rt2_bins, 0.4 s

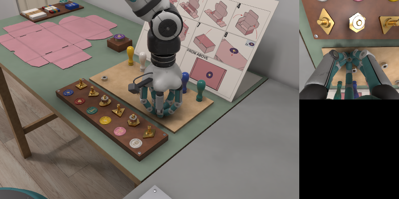R 605 -250 23, 0 0 -100, 65 76 0, 15, tips 0 -15 146, 15 -5 146, 10 13 146, -9 12 146, -15 -5 146. Camera 248 -753 527, 43 67 -61, 85 -53 1

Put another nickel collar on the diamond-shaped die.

0 112 114 152 128 128 128 255 128 128 128 128 128 128 128 128 128 128 127 128 128 128 128
